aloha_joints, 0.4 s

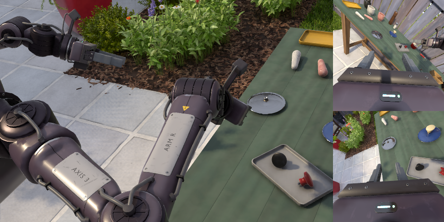R joints 101 114 -94 126 -45 -4 -64, 474 -435 995, 78 10 -61, -12 -95 -30, 38. L joints 67 40 -66 114 -36 -9 -72, 508 -97 1040, 36 -86 -36, -76 -49 43, 79. Torso joints 655. Camera -381 -838 1662, 67 47 -57, 49 -86 -13
[1.176, 0.693, -1.144, 1.993, -0.620, -0.155, -1.260, 0.72, 1.765, 1.987, -1.646, 2.200, -0.787, -0.076, -1.125, 0.35, 0.655]

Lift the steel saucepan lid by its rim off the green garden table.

[0.921, 0.504, -1.172, 1.852, -0.296, -0.233, -1.186, 0.27, 1.672, 1.548, -1.673, 1.939, -0.773, -0.300, -1.071, 0.29, 0.655]
